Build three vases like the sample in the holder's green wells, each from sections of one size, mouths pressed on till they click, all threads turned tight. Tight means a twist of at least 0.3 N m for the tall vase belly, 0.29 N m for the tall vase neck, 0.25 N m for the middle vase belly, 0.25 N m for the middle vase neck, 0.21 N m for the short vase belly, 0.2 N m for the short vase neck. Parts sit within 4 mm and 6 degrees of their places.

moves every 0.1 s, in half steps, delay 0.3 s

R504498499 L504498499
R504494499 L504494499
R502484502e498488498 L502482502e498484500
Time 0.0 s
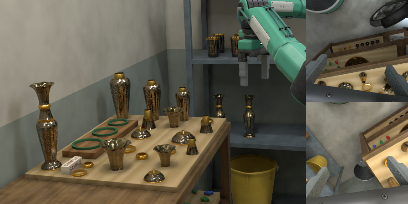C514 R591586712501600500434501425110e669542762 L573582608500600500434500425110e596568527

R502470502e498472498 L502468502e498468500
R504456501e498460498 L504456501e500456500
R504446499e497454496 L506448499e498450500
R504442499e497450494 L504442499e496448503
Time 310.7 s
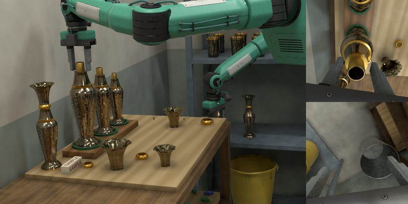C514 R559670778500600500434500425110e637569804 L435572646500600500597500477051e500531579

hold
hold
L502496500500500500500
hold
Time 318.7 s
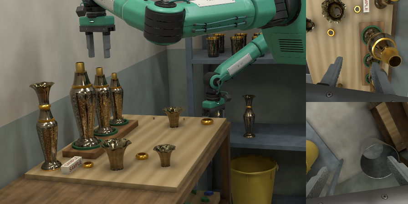C514 R559670778500600500434500425110e637569804 L455563635499600499412499547054e511529562

L506554468500462500500
L502554469502462500500
L499554470502460500500
L493554471500460500500
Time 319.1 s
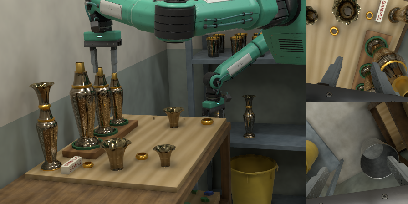C514 R559670778500600500434500425110e637569804 L457575629499600499402499520054e517528556

L489554472500462500500
L487552472500462500500
L483552473500462502500
L479552473500462502500
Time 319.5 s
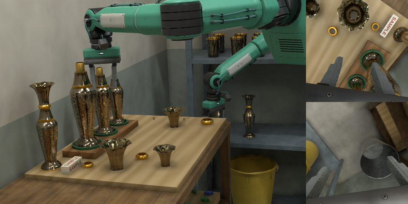C514 R559670778500600500434500425110e637569804 L456587622499600499400499491054e519527554

L477552476500462500500
L478552478500462500500
L476552480500462502500
L476552480500462502500
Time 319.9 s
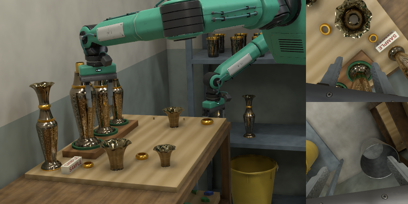C514 R559670778500600500434500425110e637569804 L451599616499600499407499463054e519528554

L476552482500462500500
L477554484500462500500
L477556488500462502500
L482558489500462502500
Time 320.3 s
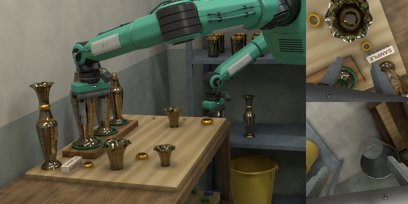C514 R559670778500600500434500425110e637569804 L446609612499600499419499441054e517530556

L486560492500464500500
L491560494500468500500e478522526
L495554497500478502500e480514524
L498542498500488502500e487516519
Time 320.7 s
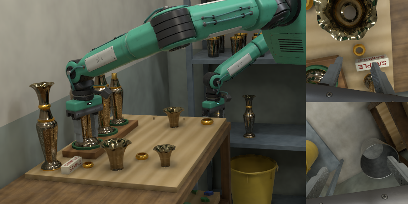C514 R559670778500600500434500425110e637569804 L440624609499600499442499419054e512536561

L502526500
L504510499
hold
hold
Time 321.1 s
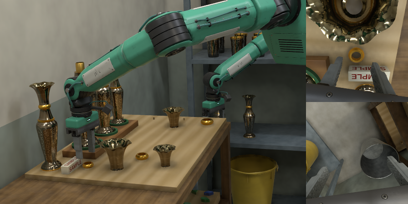C514 R559670778500600500434500425110e637569804 L439635608500600499454499411054e510538564

L504504499
L506512501
L508522501
L506526501
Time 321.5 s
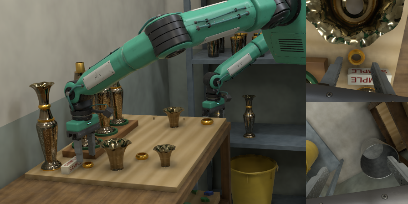C514 R559670778500600500434500425110e637569804 L439636608499600499454499411054e510539564

L504522501
L504514499
hold
hold
